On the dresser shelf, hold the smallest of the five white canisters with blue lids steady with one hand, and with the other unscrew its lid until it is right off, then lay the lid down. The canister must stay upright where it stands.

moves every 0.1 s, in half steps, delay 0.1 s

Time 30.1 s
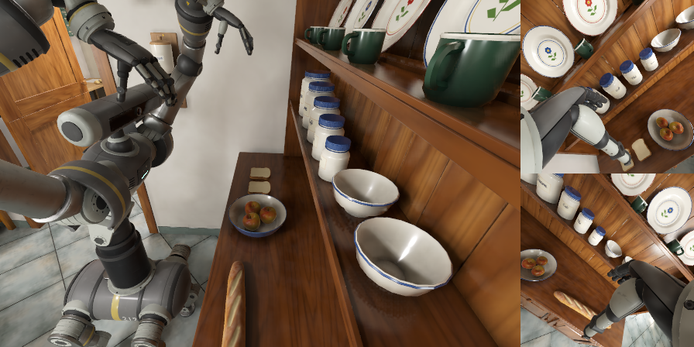C532 R446528366500600500600500497080t513490603i518589604m503590605r489590602l476588586e383532316 L478515455500600500400500503080t513510603i518411604m503411605r489410602l476412586e431532501

hold
R510504497517504502500 L508510494490498506500
R529512491542510504500 L519526482475496513500
R543518483563514507500 L531540472461494522500
R549520477573518509500 L534548466454494526500
R545520476580522514500 L531548466450492531500
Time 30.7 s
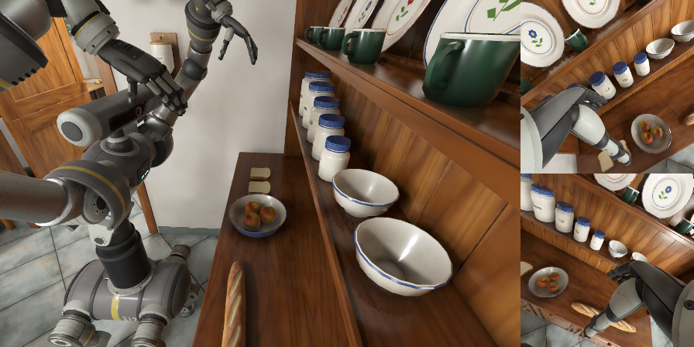C532 R452531364498594534599506490080t513490603i518589604m503590605r489590602l476588586e385537310 L482522450489597479401489501080t513510603i518411604m503411605r489410602l476412586e435536503

R538522474585526518500 L527548467449490535500
R536524468589526525500 L529550463447488539500
R533528465591526531500 L530552462446486545500
R527528470591524534500 L532552463446484548500e526556528
R518528475590520537500 L530550467447484549500e524564529
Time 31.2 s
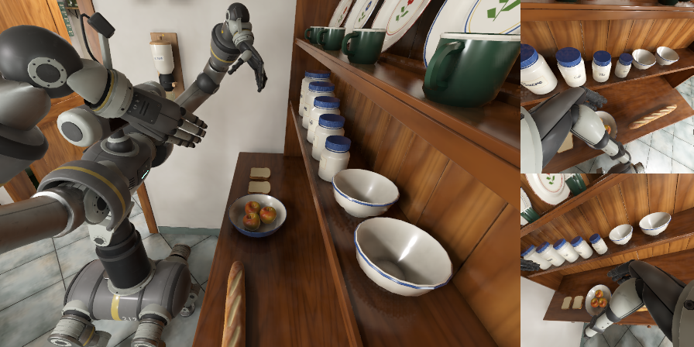C532 R462536358498540592590540485080t513490603i518589604m503590605r489590602l476588586e389559294 L490534439463567435411455504080t513510603i518411604m503411605r489410602l476412586e446550509

R510526481593514540500 L527548467449484551500e525568526
R508526485593508542500 L531552466450484552500e523572525
R506520492590502542500 L531552466453484553500e518572524
R500514503591494541500 L527552467454484551500e514570523
R498510510591488541500 L526550468456482550500e508566522
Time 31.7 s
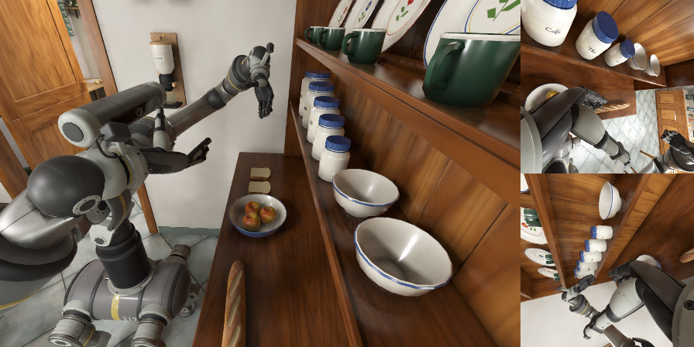C532 R465539355507458590568568527080t513490603i518589604m503590605r489590602l476588586e391591285 L497546429457510410439424521080t513510603i518411604m503410605r489410602l476412586e452568516

R501506510591484541500 L527552467457482549500e505564519
R507500512590480542500 L526552465459482547500
R516496513587476542500 L523548465462482545500
R528496515583474543500 L521546466463482544500
R541496518580474546500 L520544465465480542500
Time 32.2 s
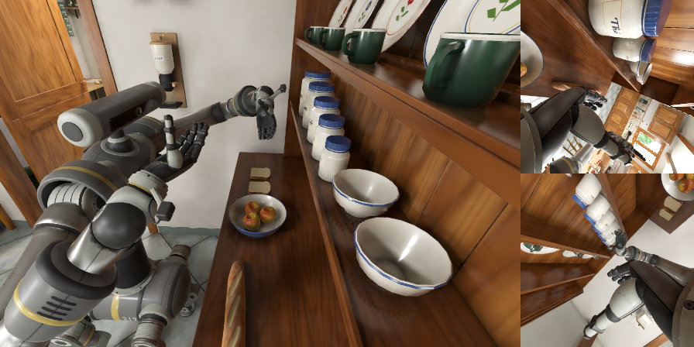C532 R467538356524409533534540585080t513490603i518589604m503590605r489590602l476588586e394613287 L504557420479460411470416545080t513510603i518411604m503410605r489410602l476412586e453585520

R559498527574476551500 L517540465468480543500
R575502537566476554500 L515534464469480544500
R592506548556478558500 L515530464470480546500
R607508559547482562500 L515528464470480546500
R617510572537488566500e629472570 L515522464472480547500
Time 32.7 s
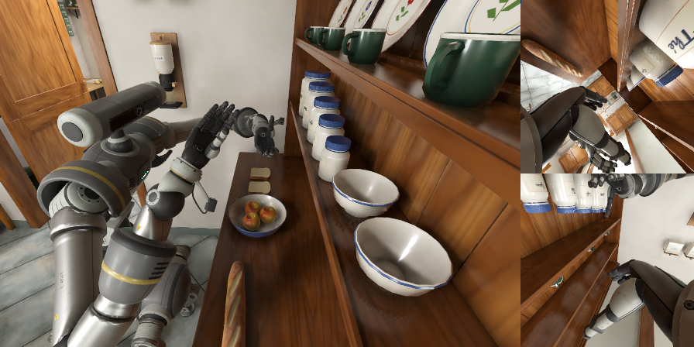C532 R488538364566426488506490599080t513490603i518589604m503590605r489590602l476588586e422626298 L510566411517434427493425566080t513510603i518411604m503410605r489410602l476412586e455596520

R623510582528492568500e627458584 L514520467474482550500
R626510588521500569500 L516516469475482552500
R624508589515508571500 L516516469474482553500
R616504583512518568500t500503501i500497501m500496500r500496500l500497501 L517516470475482555500
R605500576510526565500t500505501i500498501m500499500r500495500l500497502 L517514470476484556500
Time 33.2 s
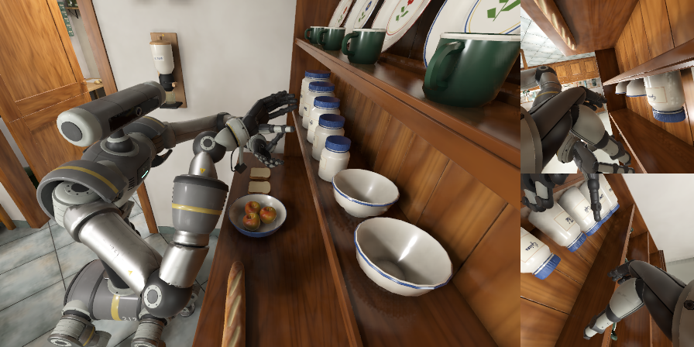C532 R521542387596482477518474595080t513490603i518589604m503590605r489590602l476588586e455613322 L516571402559437450512445583080t513510603i518411604m503410605r489410602l476412586e459595514

R589494566510534562500t500517504i500491503m500495501 L515510472475484555500
R575490555512540558500t500501500i500498500m500498500r500499500l500501500 L515510474475484555500e522490464
R556488545515546552500t500507501i500497501m500498500l500499500 L515512477477482553500
R537490535517550548500t501517501i500495501m500496500 L515508480477482550500
R516492528517552543500t500497499i500503499m500499500 L510504484476482546500
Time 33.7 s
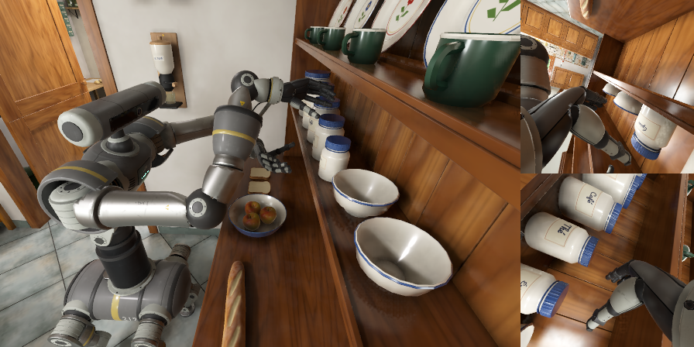C532 R540542403578534448560485579071t513499606i518581607m503585606r490585602l477584588e470587355 L521575396591467473519473595080t513510603i518411604m503410605r489410602l476412586e464590505

R501496526519554539500t500501500i500501500m500498500e476410596 L507502486478482542500
R490504522520552533500t500486497i500505498m500502499e469412578 L509502489480482538500
R480506517517548527500m500501500e464422566 L509498492479482534500
R481506511513534518500e472450547 L505498493485488523500
R491502505506516508500 L500498497493494511500
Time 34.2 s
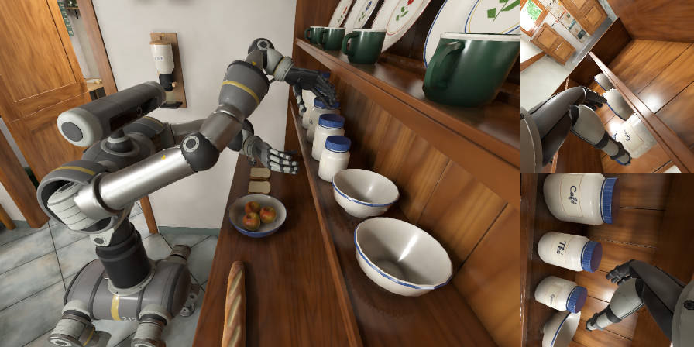C532 R536543409534562429590499543075t513496605i518583605m503584605r490585602l477582589e464564380 L524577394600498492508498600080t513510603i518411604m503410605r489410602l476412586e468589497

Rt500499500i500501500 L500498500498498501500
hold
hold
hold
hold
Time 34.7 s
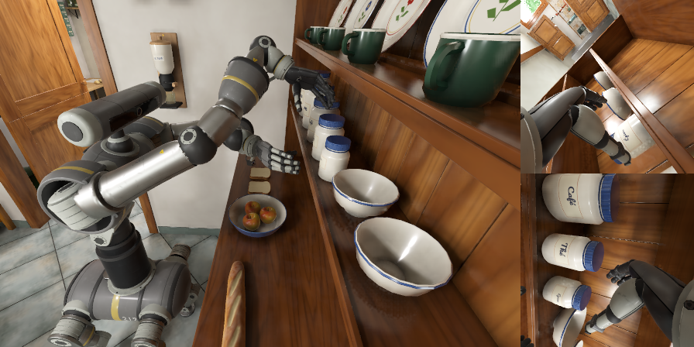C532 R536543410530564429592500539078t513494604i518585605m503584606r490585602l477582589e462561383 L524576394600500494506500600080t513510603i518411604m503410605r489410602l476412586e469589495

hold
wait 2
L503498500
R503504497 L516500500
R507508496500502500500 L531504497
R516514492500504500500e499494496 L550506495
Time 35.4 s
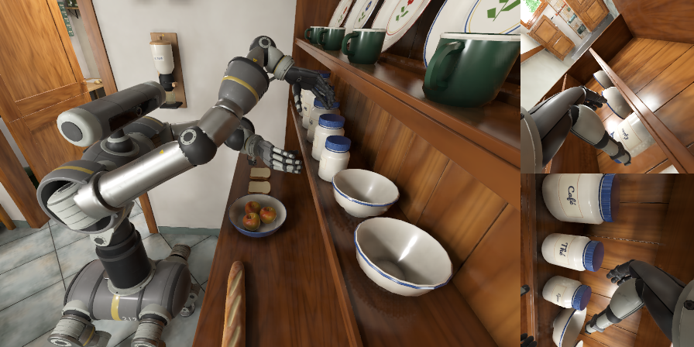C532 R536544409530564429592500539078t513494604i518585605m503584606r490585602l477582589e462561383 L526576394600500494506500600080t513510603i518411604m503410605r489410602l476412586e469589495

R525520487500508500500e497492500 L563504494
R529526478500510500500e500496500 L567502496
R535532476500510500500e503500503 L567502496
R537534472500512500500e500502503 L560500497
R534534469500514500500e501502507 L551500496t500499501i500502501m500502500r500502500l500501501
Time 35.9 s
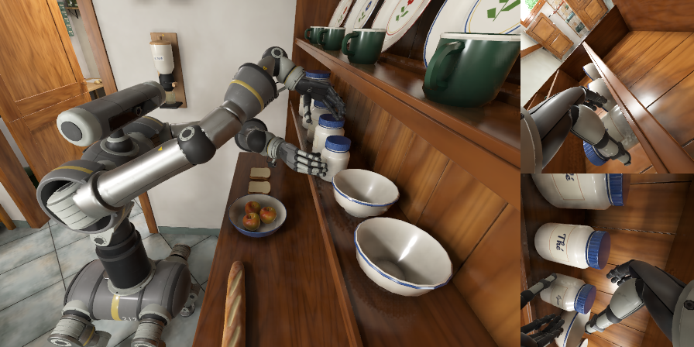C532 R543550404524564427595500531078t513494604i518585605m503584606r490585602l477582589e462560383 L543577393600500494506500600080t513510603i518411604m503410605r489410602l476412586e470589490

R527532470500514500500e502504506 L537498498t500496501i500505501m500505500r500505500l500503502
R523530471500514500500e501504507 L527500498m500505500r500505500
R519528473500512500500e501502504 L514500498t500494501i500505500m500505500r500505500l500503502
R514522476502510499500t500502500i500498500m500499500r500498500l500501500e502500499 Lt500493500i500505500m500505500r500505500l500504502
R507516481502510499500t500504501r500497500e503504497 Li500505500m500505500r500505500
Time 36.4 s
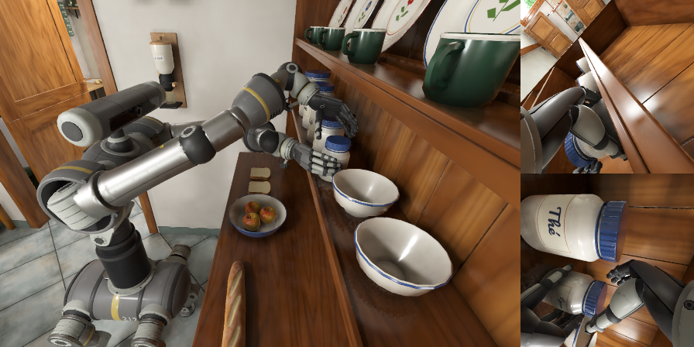C532 R550559396515564424598500519078t513494604i518585605m503584606r490585602l477582589e462561384 L551577392600500494506500600075t513505605i518418605m503417605r490416602l476416588e471588486

R506512485500508500500t500513502i500493501m500497500r500494500l500498501 Lt500496500i500505500m500505500r500505500l500503501
R504512492t500502500i500498500m500498500r500498500l500497501 Lt499500500i500501500m500505500r500505500l500502501
R501504494500502500500t500503499i500496500m500495500r500496500l500494502 Li500499500m500505500r500505500
R499500496t500494499i500494500m500493500r500494500l500493502 Lt500491501i500504500m500501500r500501500l500504502
Ri500491500m500490500r500491500l500491502 Lt501475500i500512501m500504500r500502500l500506502
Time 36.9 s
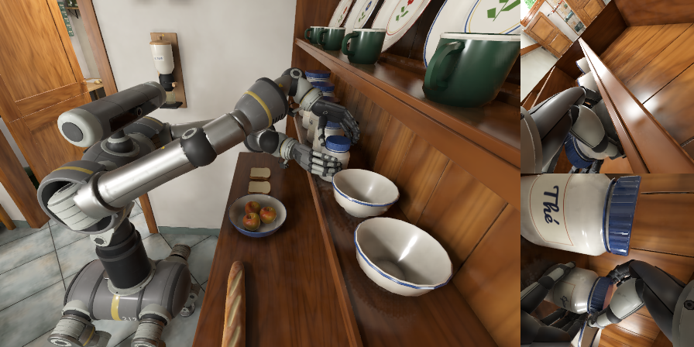C532 R550561393511564424599500514065t513501605i518578606m503580606r490579602l477577590e463562383 L551577392600500494506500600069t512503604i518421605m503422605r490422602l477420590e472588486

Ri500490500m500489500r500490500 Lt502461496i500519500m500508500r500504500
Rt500513500i500497500m500500499r500498500l500501500 Lt503458493i500521499m500511499r500506500l500504501
Rt501529499i500491500m500498499 Li500522499m500512499r500507500l501504501
Rt502541494i500484499m500495499
Rt502533495i499481499m500491499 L502502499l501504501
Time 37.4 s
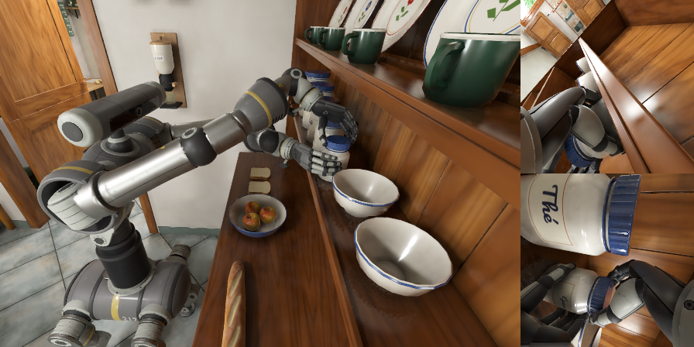C532 R551561393511564424599500514055t512506605i518574606m503574605r490572602l477574592e463562384 L551577392600500494506500600064t513499605i518423605m503422605r489422602l476424591e472588486

Rt503534492i499477497m500487498r500498500l500498500 L500504497
Rr500496500l500497500
hold
hold
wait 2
R500500500500498500500
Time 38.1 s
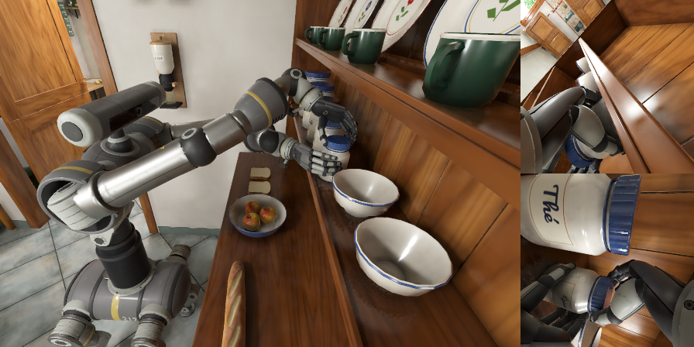C532 R551561393511564424599500514054t512507605i518574606m503573605r490569602l477571592e463562383 L551577392600500494506500600064t513500605i518423605m503423605r489422602l476424591e472588486

R500500500500494500500
R500500500500488500500
R498500501500476500500e506498438
R497500500500464500500
R493500498500450500500 Lt501459493i499521499r501507501
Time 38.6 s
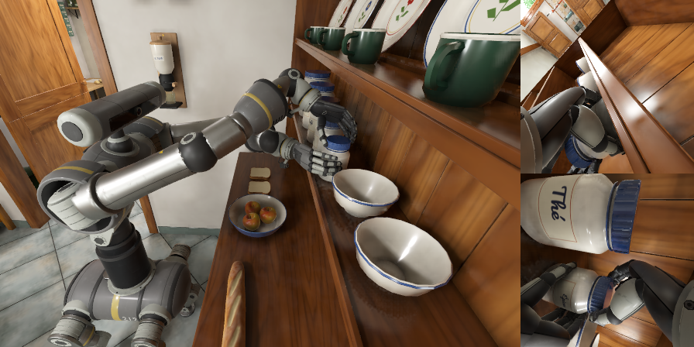C532 R551561393518564425597500524054t514507605i517573606m503573605r490569602l477571592e464563375 L551577392600500494506500600064t513500605i518423605m503423605r489422602l476424591e472588485

R493502498500438500500
R495502497500428500500 L500504497
R495502494501422502500t498533493 Lm501510499r501505500
R494502492501418502500
R494500492502416499500
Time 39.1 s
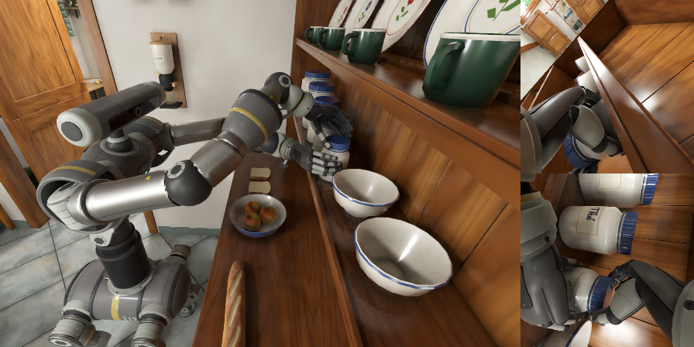C532 R550561393554564446570501572054t513507605i516574606m503573605r490569602l477571592e464568349 L551577392600500495505500600064t512500604i517424605m503423605r489422602l476424591e472588485

R495500491502418499500t501531494i501478497m501489498
R497500490500422500500
R498500491500428500500
R499500493500434500500
R501500494500444500500
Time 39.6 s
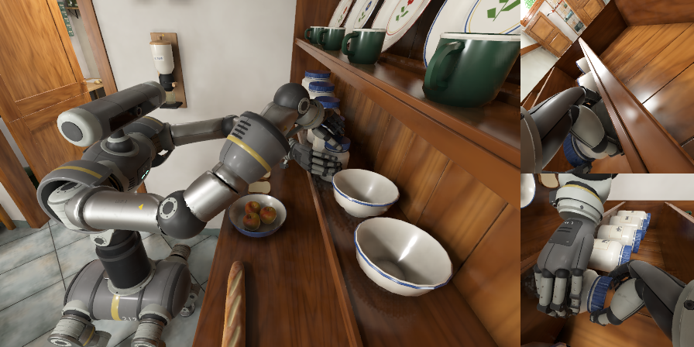C532 R550561392577564496505500600054t512507605i517574605m503573605r490569602l477571592e464578339 L551577392600500494506500600064t512500604i517423605m503423605r490422602l476424591e472588485

R501500494498454501500t501534493m501488498
R499500496497468500500
R500500497499482498500t501526496i500483499m500491499
R500500497500492500500t500509500i500494500m500497500
R499500498498500501500t500499500i500501500m499500500
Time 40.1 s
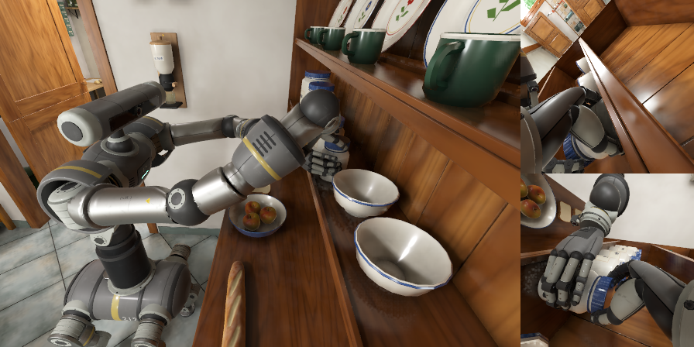C532 R550561392573564525468500595054t512507605i518574605m504573605r490569602l477571592e466575346 L551577392600500494506500600064t512500604i517423605m503423605r490422602l476424591e472588485

R498500501498510501500m500501500r500501500l500501500
R498500501497522500500i500501500m500501500r500502500l500502500e494508471
R498500504499540498500t500501500i500501500m500501500l500502500 Lt503459493r500506500l502503501
R499500506500558500500t501498500i500503500m500503500r500504500l500503500
R499500508500578500500t501493500i500507500m500507500r500509500l500507498
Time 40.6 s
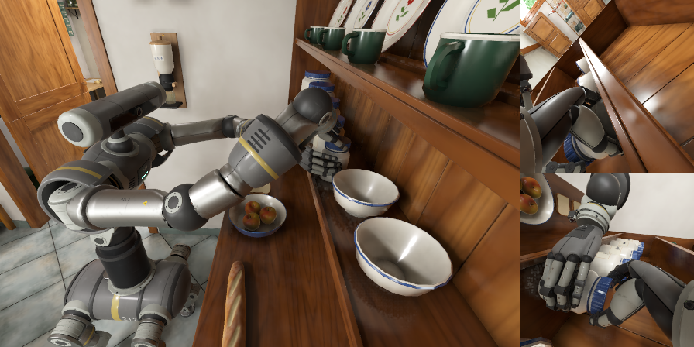C532 R550561392576564513483500599059t511504605i517576605m503575605r490570602l477573592e465576342 L551577392600500493507500600064t512500604i517423605m503423605r490422602l476424591e472588485

R502500512500590500500t501491500i500508500m500508500r500511500l500508497
R504500515500598500500t501495500i500505500m500505500
R507502512500604500500i500501500m500501500l500502499
R509500511502602499500t500501500i500498500m500499500
R509500508502596499500i500498500e506454620
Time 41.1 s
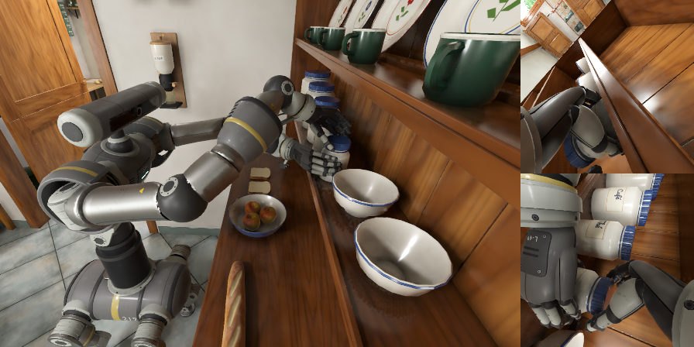C532 R550561393560564453561501579075t513496605i517584605m503583605r490582602l476582589e464569346 L551577392600500493507500600064t512500604i517423605m504423605r489422602l477424591e472588485

R509500505500584500500
R508498504500570500500t500501500m500499500r500499500l500491503
R504502502500552500500t500504500i500496500m500496500r500495500l500490503
R501502502500534500500t500507500i500493500m500492500r500492500
Rt500510500i500490500m500490500r500490500
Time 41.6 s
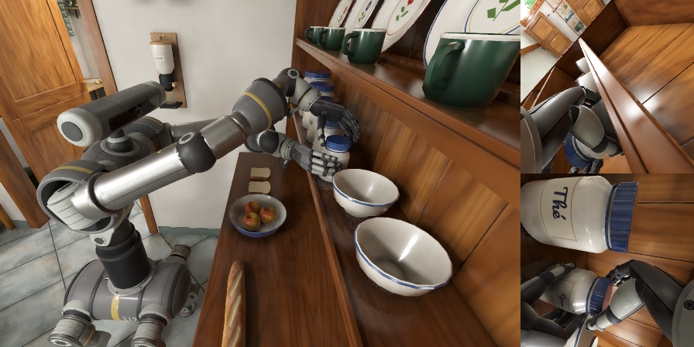C532 R550561393516564425598500521070t513498605i517581605m503581605r490581602l476574591e463562377 L551577392600500493507500600064t512500604i517423605m503423605r489422602l477424591e472588485

Rt500502500i500499500m500499500r500496500l500503500
R502502499498494501500t500512500i500495500m500498500r500497500l500502500
R500502500498484501500t501526497i500487500m500494499
R497502497501470502500t502537493i500481499m501490499
R496502495501456502500i500481499
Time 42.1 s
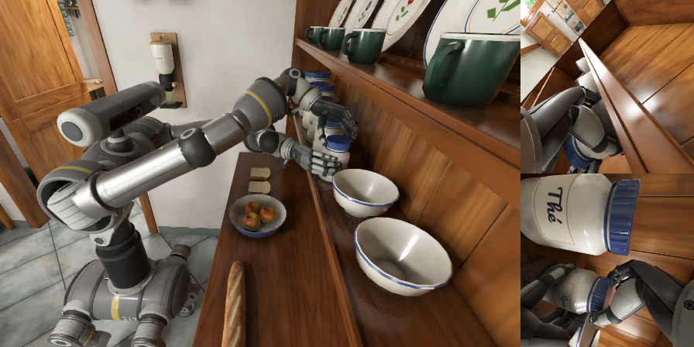C532 R550561394515564424598500519056t513506605i517574606m503575605r490572602l476574592e463562379 L551577392600500494506500600064t512500604i517423605m503423605r489422602l476424591e472588485

R496502495500440500500t502537491i499478497m501487498r500498500l500497500
R493502495500428500500i499477497r500496500l500496500e497522380 Lt504459493i500521499m500511499l501502501
R494502492501418502500r500497500e490526386
R494502492501410502500i500478497m500487498
R495502491501408502500 Ll501501500
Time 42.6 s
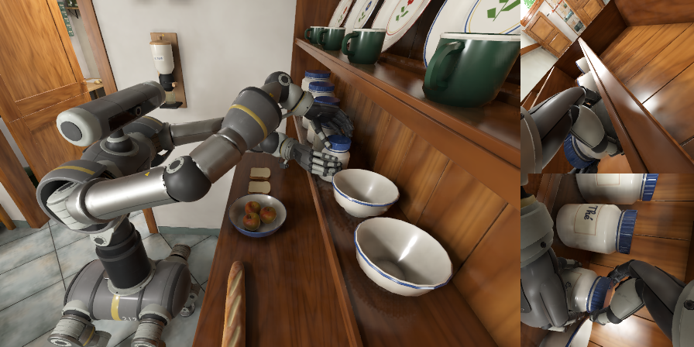C532 R550561393553564444573500569054t513508605i517574605m504575605r490568602l476570592e464566350 L551577392600500494506500600064t512500604i517423605m503423605r489422602l476423591e471588485

R497502490501408502500t502534491i500479497
R499502490500412500500t501526495i500484499m500489499
R501500492500418500500t501521497i500487500m500491499
R501500492501430502500t501516498i500489500m500493499
R502500493500444500500t500515499
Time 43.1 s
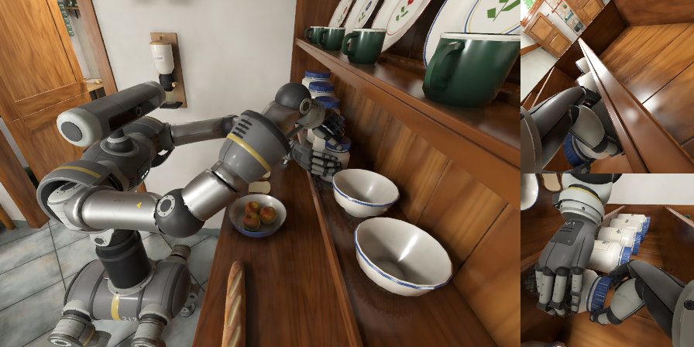C532 R549561392577564499501501600055t513507605i517574605m503575605r490568602l476569592e463576339 L551577392600500494506499600064t512500604i517424605m503423605r489422602l476423591e472588485

R502500496500460500500t500519497i500487499m501492499
R502500499500474500500t501519498i500488499m501493499
R502502499t500508500i500496500m500498500
Rt500501500i500501500m499501500
Rt500499500i500501500r500501500l500501500
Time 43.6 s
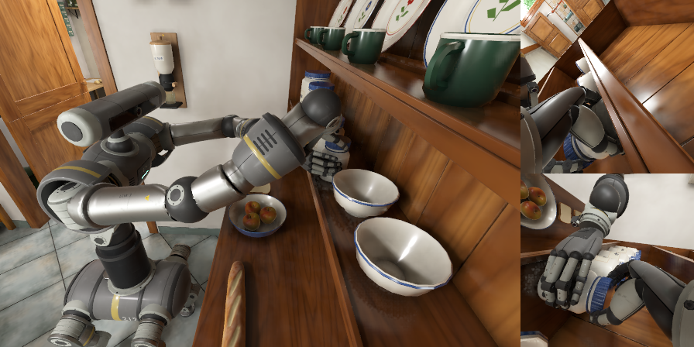C532 R550561392572564525468500595056t513506605i517574605m503574605r490568602l476569592e465574346 L551577392600500494506499600064t513500604i517424605m503423605r489422602l476423591e472588485

Ri500501500m500501500r500502500l500502500
Ri500501500m500502500l500502500
Rt500498500i500503500m500503500r500503500l500503500
Rt500493500i500506500m500506500r500508500l500506499
Rt500491500i500507500m501507500r500512500l500509497
Rt500494500m501504500l500508497
R500498500500506500500t500499500i500501500m501501500
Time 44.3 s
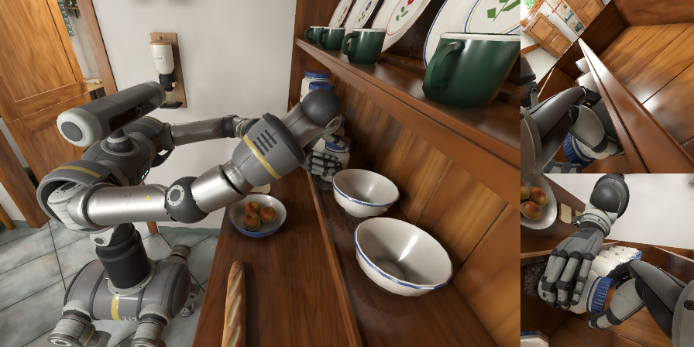C532 R550561392573564524468500595071t513498605i517582605m503582605r490577602l476577591e465574346 L551577392600500494506499600064t513500604i517424605m503423605r489422602l476423591e472588485

R500498503500516500500i500498500m500499500l501501500
R501498504500536500500l501500500
R499500506500556500500m500499500e487506456
R499500508500574500500
R502500512500586500500
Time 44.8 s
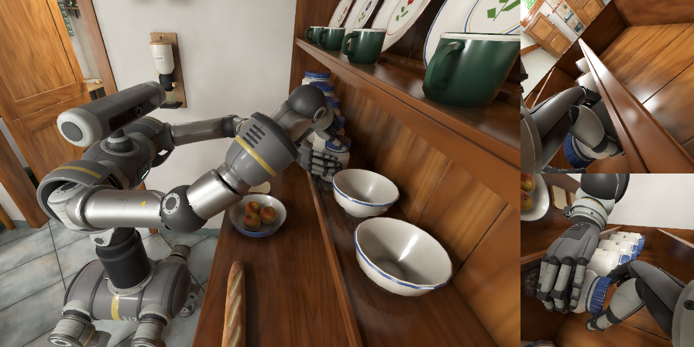C532 R550560392576565505493500600072t513497605i517581605m503582605r490582602l477581589e464576340 L551577392600500493507499600064t513500604i517423605m503423605r489422602l476423591e472588485

R504500515500596500500
R506500513502602499500
R509500511502604499500
R511500509502600499500 Lt502459493i500520499m500510499
R509500508500586500500
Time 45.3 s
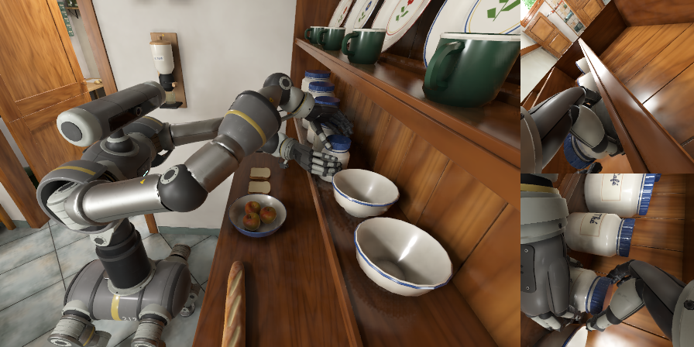C532 R550561393553564445572500569072t513497605i517581605m503582605r490582602l477581589e463566350 L551577392600500494506499600064t513500604i517423605m503423605r489422602l476423591e472588485

R508500504500572500500i500499500m500499500l500499500
R506500501500556500500t500504500i500495500m500496500r500496500l500496502
R504502502498538501500t500507500i500492500m500493500r500493500l500495502
R500502500498520501500t500510500i500494500m500490500r500490500l499495501
R500500500500506500500t500504500i500494500m500495500r500495500l500495501
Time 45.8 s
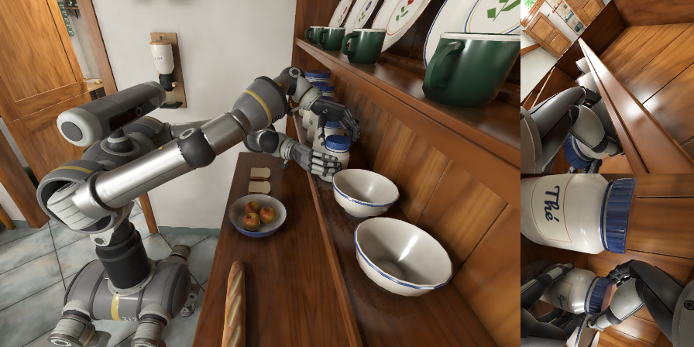C532 R551560393513564424599500516064t513501605i517577605m503578605r490579602l477577591e462561382 L551577392600500493507500600064t512500604i517423605m503423605r489422602l476423591e472588485

R500500497501494502500t500501500i500499500m500495500r500495500l500496500
R500502500501486502500t500509500i500494500m500498500r500496500l500497500
R499502498500472500500t501525497i500487499m500494499r500496500e509498417
R496502498500458500500t502538492i500480498m500491498
R493502495500442500500t502538491i500480498m500490498
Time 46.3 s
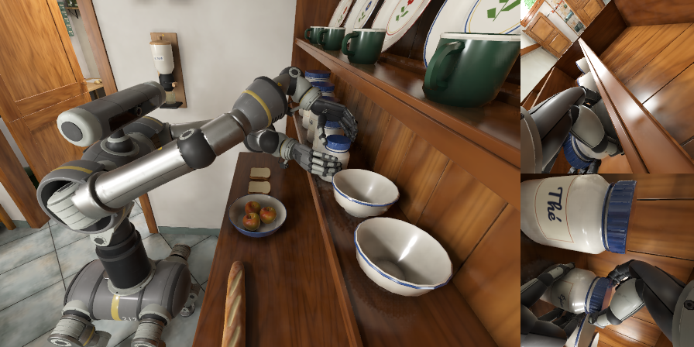C532 R551560393519564426597500524056t513505605i517573605m503573605r490570602l477570592e463561376 L551577392600500494506500600064t512500604i517423605m503423605r489422602l476423591e472588485

R493502495501430502500t502539490i500477497m501487498r500498500l500499500
R492502494501420502500t502537491r500497500l500498500
R494502492500412500500t501534492i499479498m501488498
R495502491500408500500t501530494i499481498m500490499e489540415
R497502490501408502500t500521497i500486499m500492499
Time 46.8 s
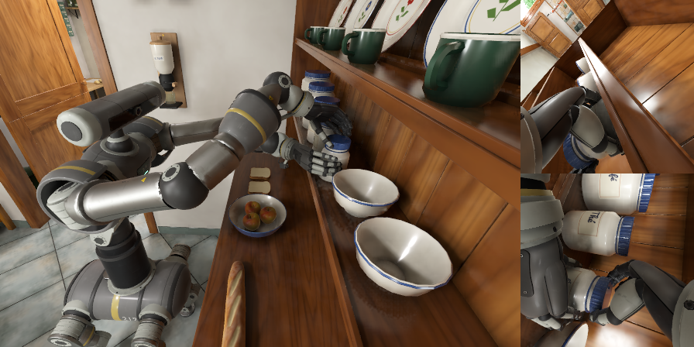C532 R550560393560564452562500578054t513507605i518574605m503574605r490567602l477568592e463568346 L551577392600500494506500600064t512500604i517423605m503423605r489422602l476423591e471588485

R498500491501414502500t500511499i500491500m500495500
R499500490500420500500m501494499
R502500490500428500500t500514499i500489500
R504500492500440500500t500522497i500485499m501492499
R503502495500456500500t502533494i500479498m500489499
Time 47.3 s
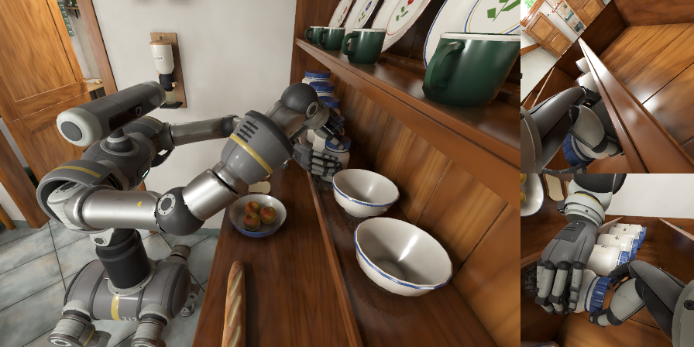C532 R550560392576564507491500600055t513506604i517574605m503574605r490566602l477568592e464575340 L551577392600500494506500600064t512500604i517423605m503423605r489422602l476423591e471588485

R502502496499472498500t502538491i500477497m500487498
R500498497497486500500t503537491i499478497
R502496499t503533493i499479497m501488498l500499500
R500492500500500500500t503531494i499481498
R500492500t502528496i500482499m501489499
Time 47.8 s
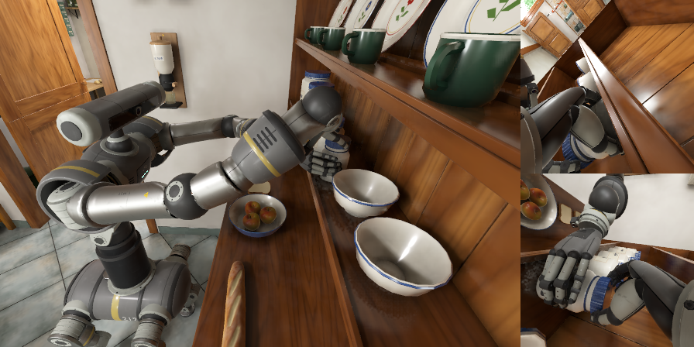C532 R550560392572564525467500594054t512507604i517573605m503574605r490566602l477568592e465572347 L551577392600500494506500600064t512500604i517423605m503423605r489422602l476423591e471588485

R502494499500500500500t502524497i500485499m500491499
Rt501517498i499488499m500492499
Rt501515499i499489500m500493500
Rt502521498i499486499m500492499
Rt503532494i500481498m500489498
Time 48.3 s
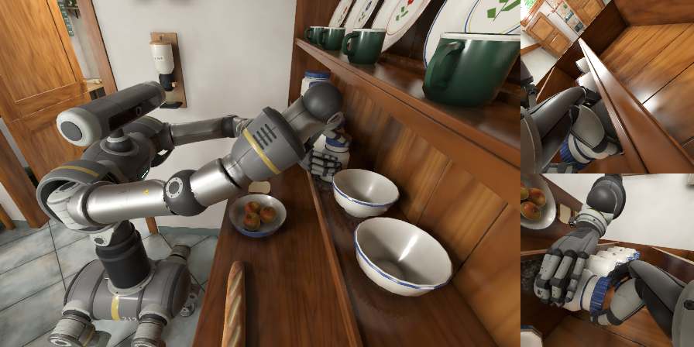C532 R550558392572564525467500594055t513506604i517574605m503574605r490566602l477567592e465571348 L551577392600500494506500600064t512500604i517423605m503423605r489422602l476423591e471588485

Rt503538491i500477497m500487498
Rt503538490m501487498
R503502500t503537491
Rt503535492i499479497m501488498
Rt502531494i499481498m500489498
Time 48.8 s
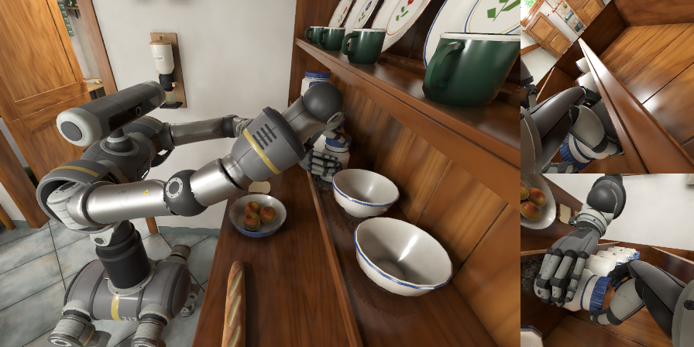C532 R550558392572564525467500594054t513507605i518573605m504573605r490566602l477567592e465571348 L551577392600500494506500600064t512500604i517423605m503423605r489422602l476423591e471588485

Rt502526496i499484499m500491499
Rt501521497i499486499m500492499
R500498500500506500500t501524497i499484499m500491499
R500492503500520500500t502530494i499481498m500489498
R498488504500534500500t502536492i499478497m501488498
R494484505500540500500t503538490i499476497m501487498
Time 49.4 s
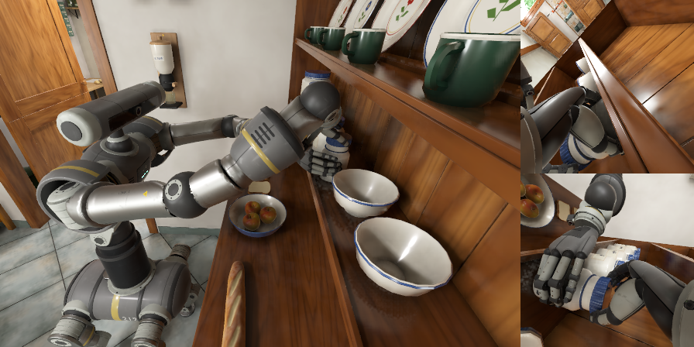C532 R550558392574564520473500596054t513506605i517573605m503573605r490566602l477567592e464572346 L551577392600500494506500600064t512500604i517423605m503423605r489422602l476423591e471588485

R484486503500542500500t503539490e485494460 Lt502473498i500513500m500507499r500504501l501501500
R469488503502542499500 Lt500494500i500503500m500502500r500501500l501500500
R453492497502544499500t502537491 Lt500501500i500499500m500499500r500499500l500499500
R440496487501548502500t502535492i500477497
R430498472501552502500t502533492i500479497m501488498 Li500499500m500499500r500499500l500499499
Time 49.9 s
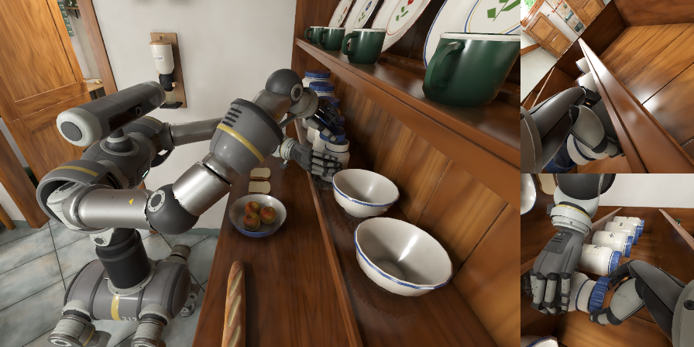C532 R543554391577564490512500599054t513507605i517574605m503573605r490566602l477567592e460571335 L551577392600500493507500600067t512502604i517422605m503422605r489421602l476423591e471588485

R424504443501552502500t502531494i500480498 Lt501500500m500499500r500499500l500498499
R421512418501542502500t502530494m500489498 Lt501503500i500497500m500496500r500496500l500496498
R417528400501516502500i499481498e434522402 Lt501505500i500493500m500493500r500493500l501494497
R421546399500492500500t501529495 L500500500t501508499i500491499m500491500r500493500l500489494
R442564408500478503500i499482498 L494500499m500493500r500494500l501489494
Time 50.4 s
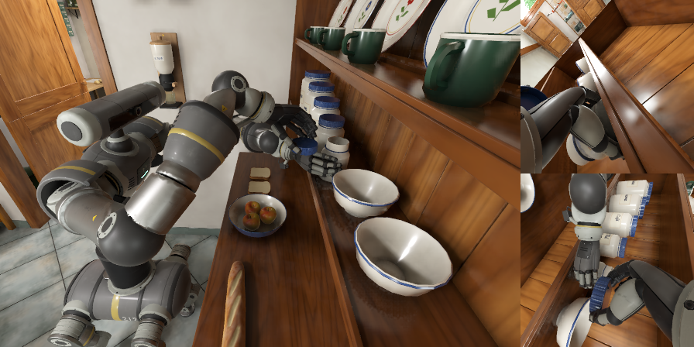C532 R523557374568564464547500588054t513507605i518573605m503573605r490566602l477567592e448572315 L551578392600500494506500600075t512506604i517417605m503418605r489417602l476421590e472588485

R464580423500474503500m501490499 L486498502t500503499r500496500
R479604434501470504500 L474500503l500497498
R488622445501468504500t502530494i500481498e423566445 L464500504
R494632458501470504500t502532493i500480498m501489498e429556458 L454500502l500501501
R499634474501474504500t502535492i499479497m500488498e446550472 L446500504
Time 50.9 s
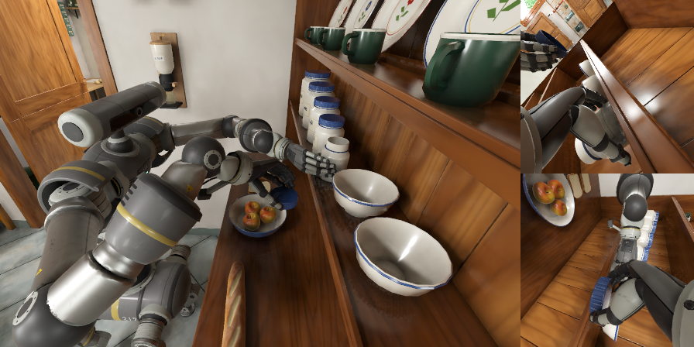C532 R513581354573565481525500597054t513506605i517573605m504573605r490566602l477567592e427589295 L546578392600500494506500600080t513511603i517412604m503411605r489410602l477411585e471589488

R512632493501476504500i499478497e471542487 L439502504
R528626505500480503500e497536500 L437502506
R543622514500484503500e522538510 L435500513
R554622520500486503500e539544519 L437498524
R560622522500488503500t503533493i499479498m501488498e547546528 L442494543
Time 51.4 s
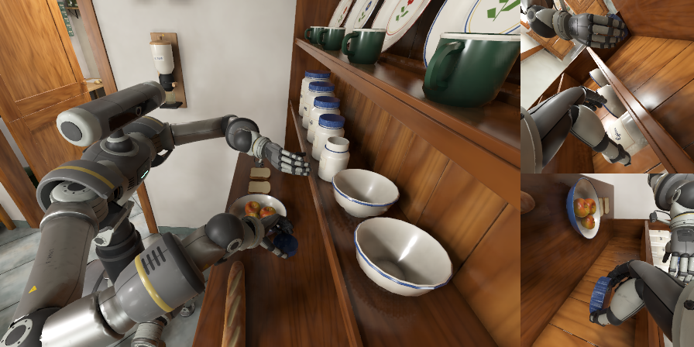C532 R518615353574567496505500600054t513507605i517573605m503573605r490566602l477567592e422601292 L529577394600500493507500600080t512511603i517412604m503411605r489410602l477412585e469590495

R560620522500490503500e551548536 L448492556
R565614524501490502500e557552543 L454490564
R569612526500492500500 L465494561
R563608523500494500500 L479496546
R547594518499496498500 L486494530
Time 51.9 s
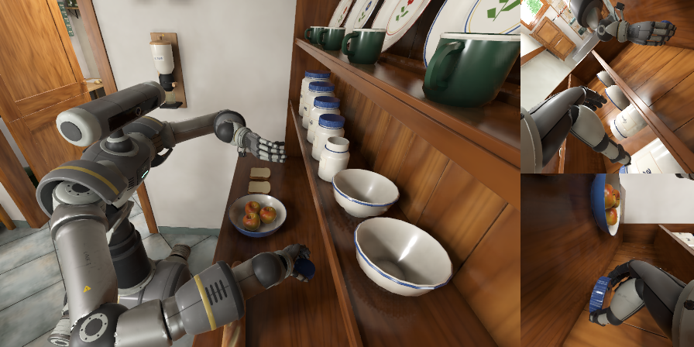C532 R535647359572569504495500600054t513507605i517573605m503573605r490566602l477567592e436615302 L516576408600500494506500600080t512511603i517412604m503411605r489410602l477412585e462589510

R523580509499498498500
R511568504
R503556500500500500500
R500538500e501512507
R498518501 L498500501
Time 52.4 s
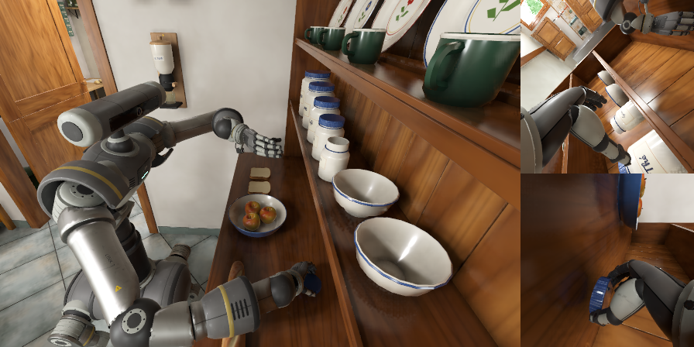C532 R542668362572569505493500600054t513507605i517573605m503573605r490566602l477567592e441626311 L514575412600500494506500600080t512511603i517412604m503411605r489410602l477412585e459589513

R500504500
hold
hold
hold
hold
